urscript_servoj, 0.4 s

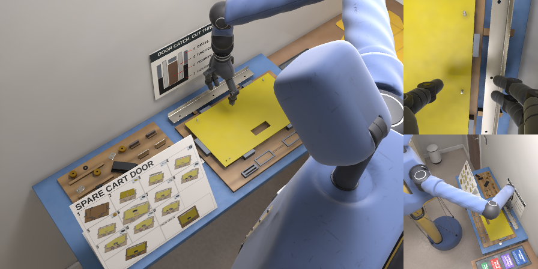R joints 91 64 -119 97 -64 -2 137, 661 -553 78, -4 0 -100, 97 -25 -4, 88, tips 0 -61 177, 15 50 178, -15 49 178. Torso joints 915. Base. Camera 17 407 1402, 36 -46 -81, -79 -62 1
servoj([1.5881, 1.1250, -2.0826, 1.7015, -1.1102, -0.0356, 2.3901])
rq_move(108)
set_thumb([0.000, -0.061, 0.177])
set_index([0.015, 0.050, 0.178])
set_middle([-0.015, 0.049, 0.178])
set_torso([0.915])
set_base([0.000, 0.000, 0.0000])

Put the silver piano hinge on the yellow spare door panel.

servoj([1.5878, 1.1239, -2.0786, 1.6905, -1.1069, -0.0341, 2.3812])
rq_move(162)
set_thumb([0.000, -0.044, 0.177])
set_index([0.015, 0.031, 0.178])
set_middle([-0.015, 0.030, 0.178])
set_base([0.000, 0.000, -0.0002])
